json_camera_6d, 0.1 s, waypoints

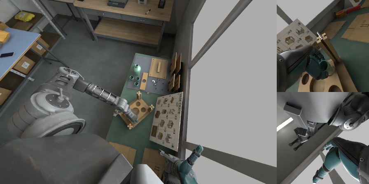R 181 207 249, 33 -83 -44, -31 35 -88, 96, tips 15 -12 123, 21 106 124, 4 106 125, -13 107 122. L -56 233 803, -4 36 93, -78 -60 20, 36, tips 15 -22 124, 23 -74 125, 6 -72 125, -10 -43 56. Base. Head 45 69. Camera 943, 0 -36 -93
{"right": {"position": [0.181, 0.207, 0.249], "rotation": [-0.892, -0.428, 0.148, -0.313, 0.349, -0.883], "gripper": 0.096, "thumb": [0.015, -0.012, 0.123], "index": [0.021, 0.106, 0.124], "middle": [0.004, 0.106, 0.125], "ring": [-0.013, 0.107, 0.122]}, "left": {"position": [-0.056, 0.233, 0.803], "rotation": [-0.628, 0.717, -0.304, -0.778, -0.597, 0.198], "gripper": 0.036, "thumb": [0.015, -0.022, 0.124], "index": [0.023, -0.074, 0.125], "middle": [0.006, -0.072, 0.125], "ring": [-0.010, -0.043, 0.056]}, "base": [0.000, 0.000, 0.000], "head": [0.784, 1.200]}

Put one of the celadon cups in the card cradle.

{"right": {"position": [0.181, 0.207, 0.249], "rotation": [-0.892, -0.427, 0.145, -0.307, 0.338, -0.890], "gripper": 0.096, "thumb": [0.015, -0.012, 0.123], "index": [0.021, 0.106, 0.124], "middle": [0.004, 0.106, 0.125], "ring": [-0.013, 0.107, 0.122]}, "left": {"position": [-0.057, 0.232, 0.805], "rotation": [-0.628, 0.725, -0.283, -0.778, -0.587, 0.224], "gripper": 0.021, "thumb": [0.017, -0.040, 0.120], "index": [0.023, -0.064, 0.123], "middle": [0.007, -0.065, 0.123], "ring": [-0.010, -0.043, 0.056]}, "base": [0.000, 0.000, 0.000], "head": [0.765, 1.198]}
